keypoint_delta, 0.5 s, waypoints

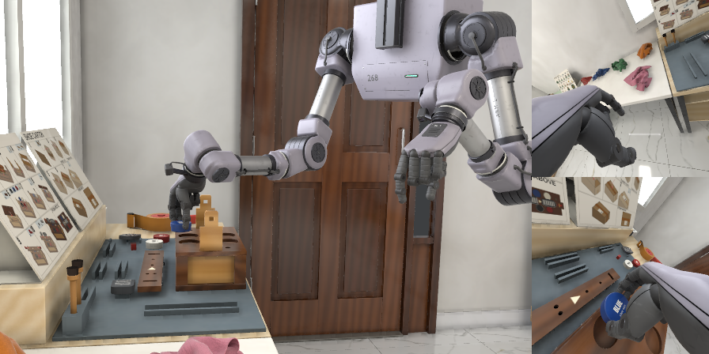R -213 284 1374, 0 100 0, -49 0 87, 45, tips 15 16 124, 23 76 125, 5 76 125, -12 43 55, -28 40 51. L 285 144 990, 0 100 0, 77 0 63, 38, tips 15 -10 124, 24 -82 125, 5 -44 74, -11 -40 66, -27 -38 59. Base. Camera 438, 0 12 99, 100 -2 0

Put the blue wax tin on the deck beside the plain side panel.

R523515487486499510518500492t502522496i499489498m500490498r500500500l500500500 L500500500503500503496500497t499500500i500500500m500500500r500500499l500500500
